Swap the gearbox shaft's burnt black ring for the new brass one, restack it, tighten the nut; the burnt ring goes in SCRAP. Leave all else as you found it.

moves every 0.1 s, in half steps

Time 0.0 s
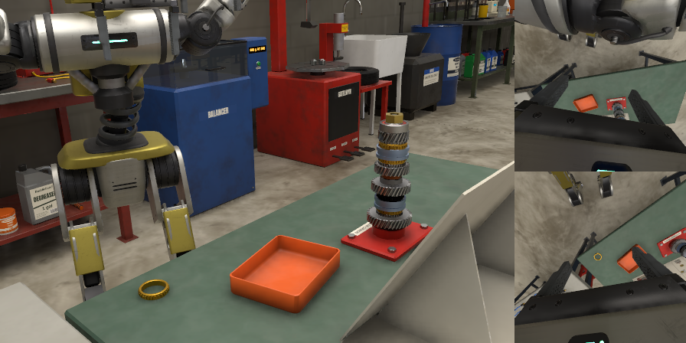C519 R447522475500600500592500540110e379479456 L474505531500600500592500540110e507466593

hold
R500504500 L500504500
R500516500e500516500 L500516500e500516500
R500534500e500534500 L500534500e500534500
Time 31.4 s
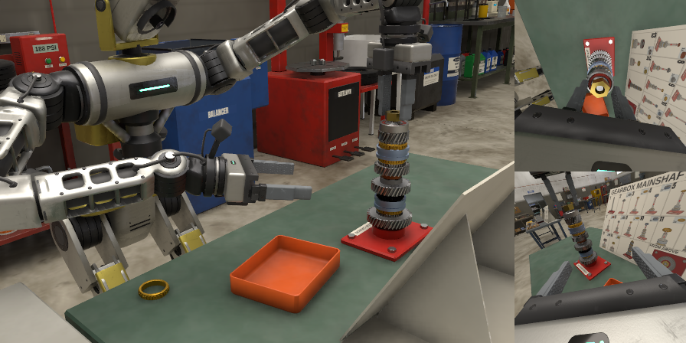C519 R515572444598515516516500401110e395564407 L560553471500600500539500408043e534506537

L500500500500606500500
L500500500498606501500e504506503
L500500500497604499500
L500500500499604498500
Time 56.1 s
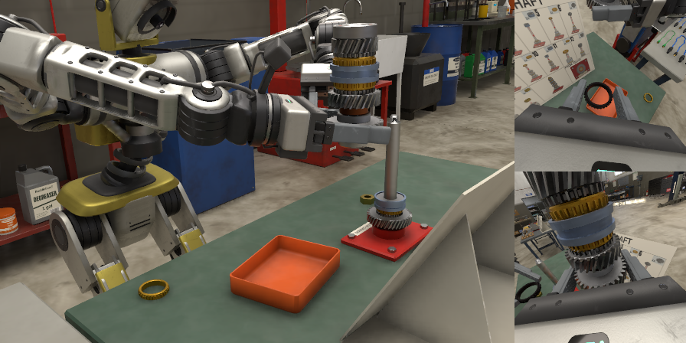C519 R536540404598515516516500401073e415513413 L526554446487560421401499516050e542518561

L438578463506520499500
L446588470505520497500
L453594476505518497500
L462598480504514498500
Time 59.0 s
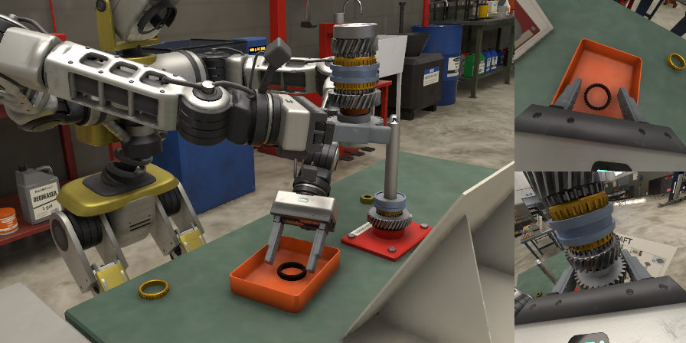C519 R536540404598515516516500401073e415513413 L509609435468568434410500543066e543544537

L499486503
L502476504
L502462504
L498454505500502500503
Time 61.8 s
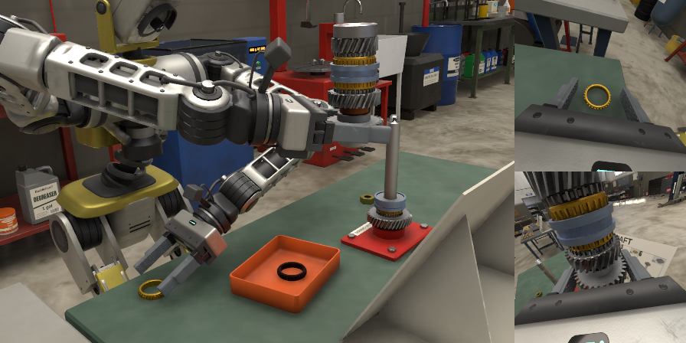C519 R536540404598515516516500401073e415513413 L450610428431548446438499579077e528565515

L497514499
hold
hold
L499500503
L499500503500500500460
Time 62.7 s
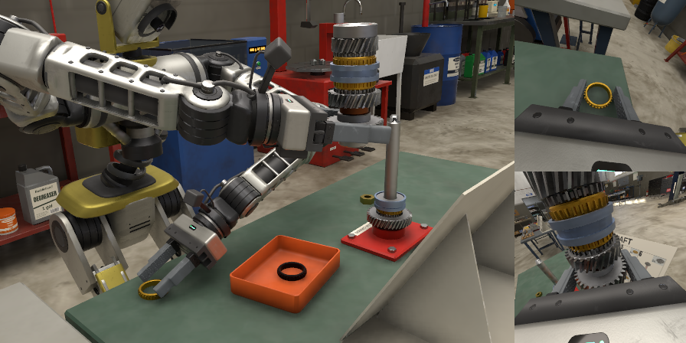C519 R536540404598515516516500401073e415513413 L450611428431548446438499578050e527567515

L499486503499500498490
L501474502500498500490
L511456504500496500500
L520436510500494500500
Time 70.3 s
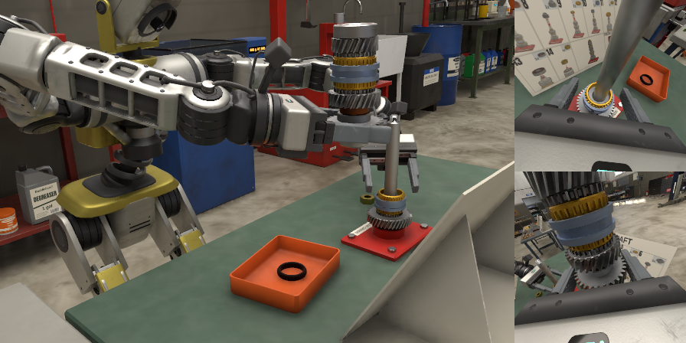C519 R536540404598515516516500401073e415513413 L561588470491548413400500510076e541548585

L502478537
L503474545501500502500
R501490506 L503482539508496507500
R503490512 L501490526516490515496
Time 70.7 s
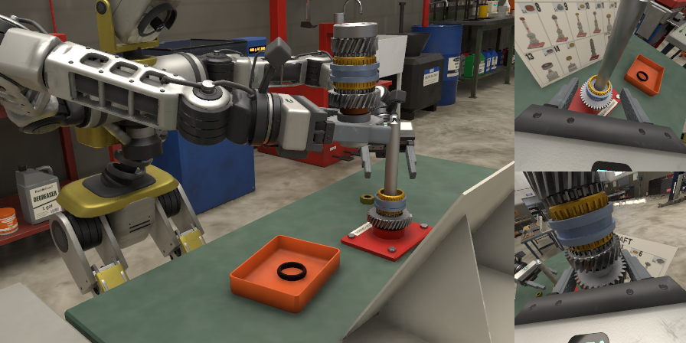C519 R536540404598515516516500401073e415513413 L562584478491550414400497508076e538546591

R506490522 L500494520520484519500
R510490531 L501494522521480521497
R514488544 L501496526521478521500
R518484551 L502498528519478522500
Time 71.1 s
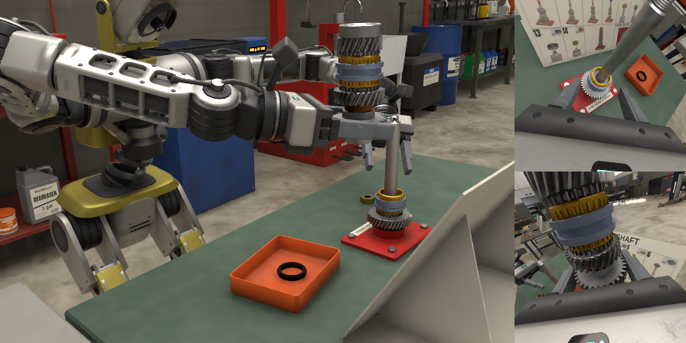C519 R539540410598515516516500401073e416514413 L562583483494562421402481492069e537543592

R520480561500500500500 L500500529518476520500
R520474566 L499502531520476519495
R522474569498498501500 L500504533520476519500
R522478567 L500506533520476519497
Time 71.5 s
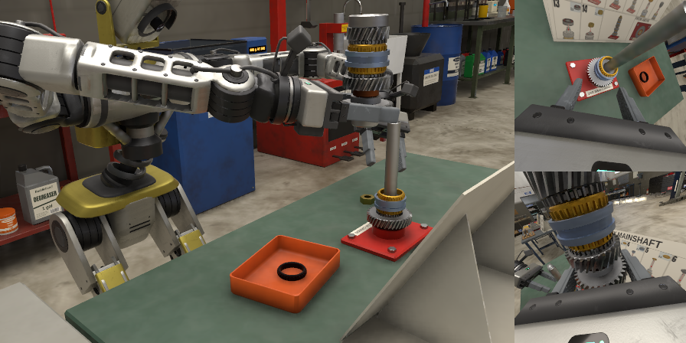C519 R544538423597517516516500401073e420515414 L563584489498572431409469471064e536541594

R525482568 L498510534519476517500
R525486568 L496512535521476517500
R525488568 L495516537523476516500
R527490567 L495520537523478516496
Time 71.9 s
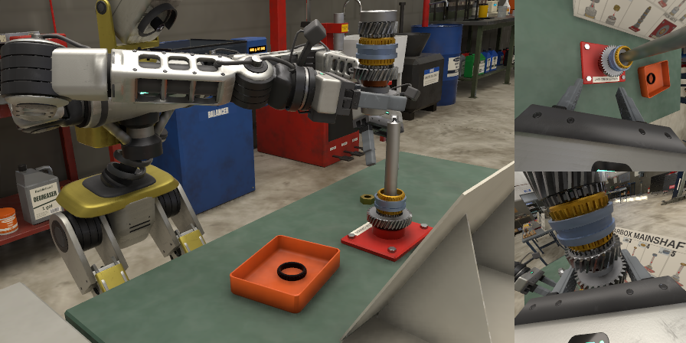C519 R551538438597518516516500401073e426522415 L562587497499582443421464450061e536541595

R527490567 L495522537523478516500
R526492565e542544514 L495524537525476515500
R528494564e543548517 L493526537526476512500
R528496564500500496500e545530525 L492528535525478510500
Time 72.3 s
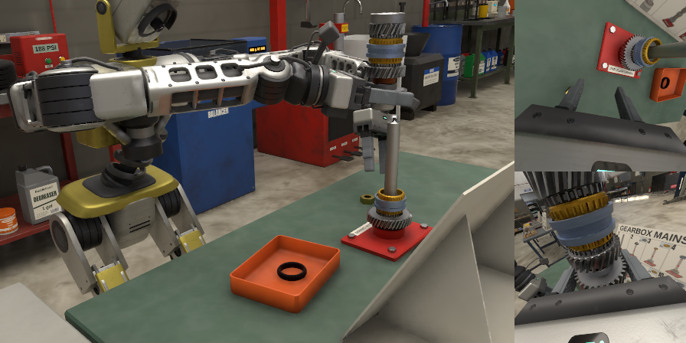C519 R557539451597518516516500401073e436531418 L561593505498591459436467430057e536541595

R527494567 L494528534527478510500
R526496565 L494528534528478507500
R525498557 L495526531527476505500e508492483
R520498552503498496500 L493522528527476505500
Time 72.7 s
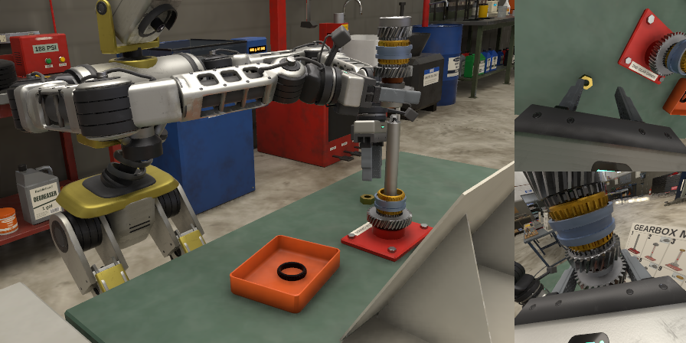C519 R564541465597517516516500401073e445535425 L560599512498598478452480415057e537540593

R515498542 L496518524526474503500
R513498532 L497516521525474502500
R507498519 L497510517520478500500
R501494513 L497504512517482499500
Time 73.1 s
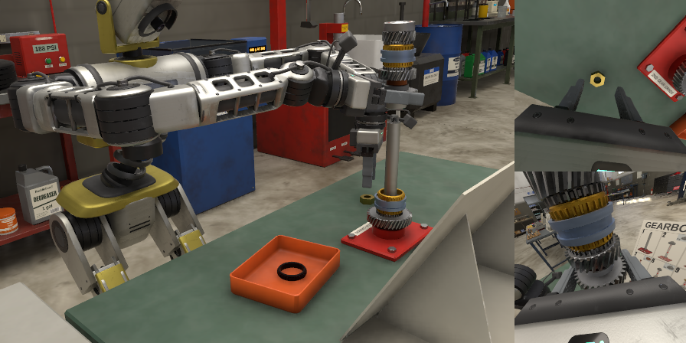C519 R568544472597515517517500401073e450539429 L560603517499600496469495405057e539539588

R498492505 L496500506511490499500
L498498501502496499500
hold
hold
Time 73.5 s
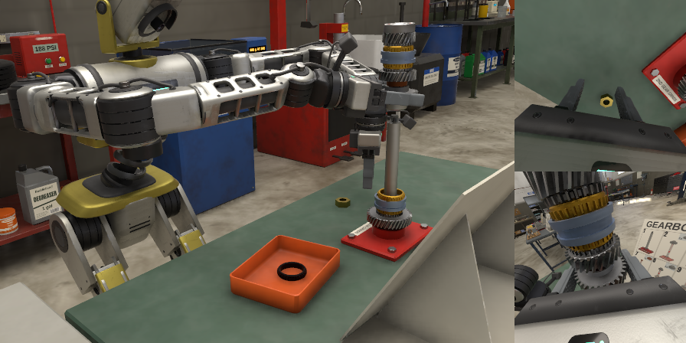C519 R568544472597515517517500401073e450539430 L560603518500600500474500403057e540539587

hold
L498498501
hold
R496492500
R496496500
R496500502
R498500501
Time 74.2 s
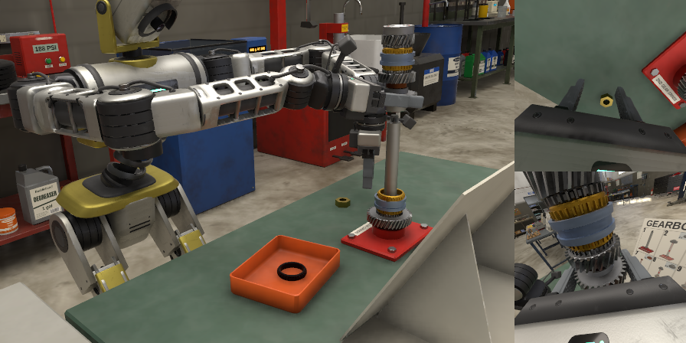C519 R568545472597515517517500401073e450540430 L560603518499600500474500403057e540539587

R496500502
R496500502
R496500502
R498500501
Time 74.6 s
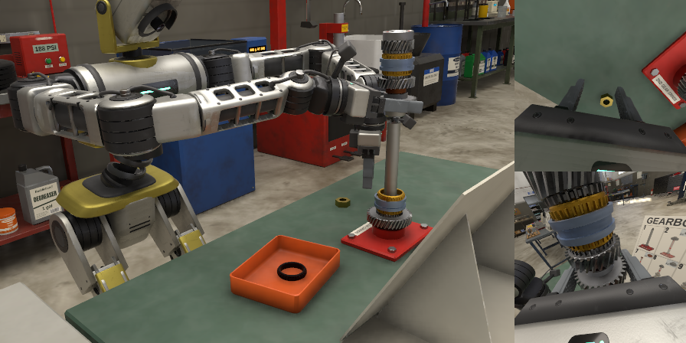C519 R568547472597515517517500401073e450542429 L560603518499600500474499403057e540539587

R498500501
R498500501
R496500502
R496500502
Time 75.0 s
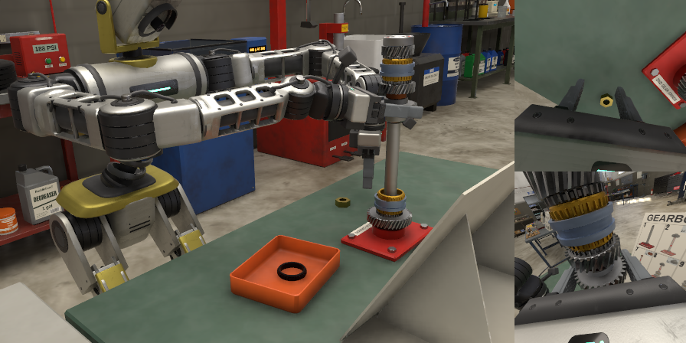C519 R568550472597515517517500401073e450544430 L560603518499600500474499403057e540539587

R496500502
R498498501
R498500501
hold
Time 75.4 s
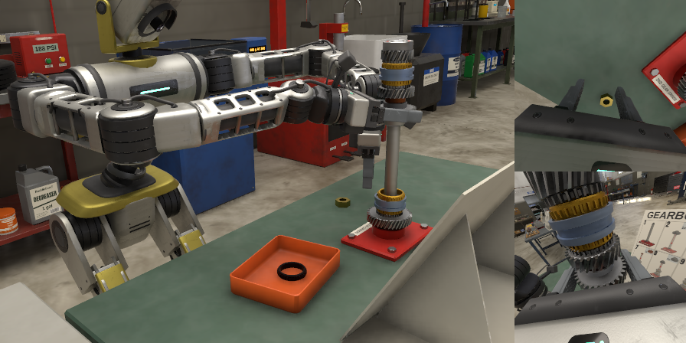C519 R568552472597515517517500401073e450546430 L560603518500600500474499403057e540539587

hold
hold
R498498501 L496500500500500500497
R498510501 L491500500
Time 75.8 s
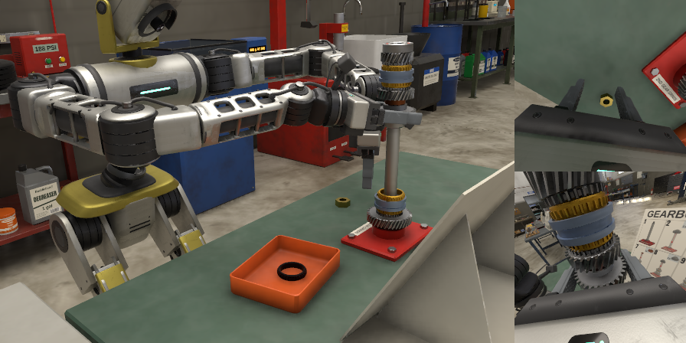C519 R568553472597515517517500401073e450546430 L559603518499600500474500403054e540539587

R498528501 L483502497500498500500
R499542503 L476502496500498500496
R499550503 L468502493500496500500
R499552503 L463502491500494500500
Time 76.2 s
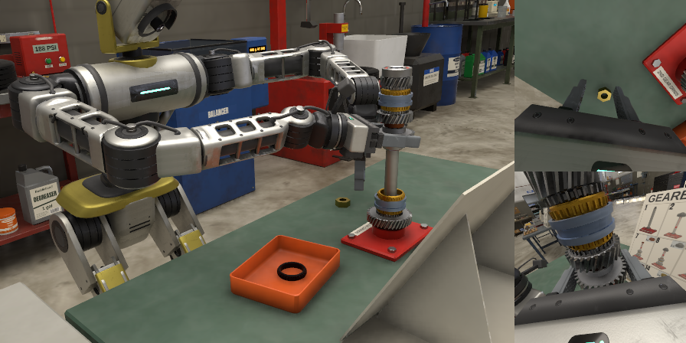C519 R568564472597515516517500401073e450555430 L554604516499600500477500403050e540539587

R499552503 L461504492500494500500
R499554503 L461510492500494500500
R499552503 L466516494500494500500
R497550504 L473522495500494500497
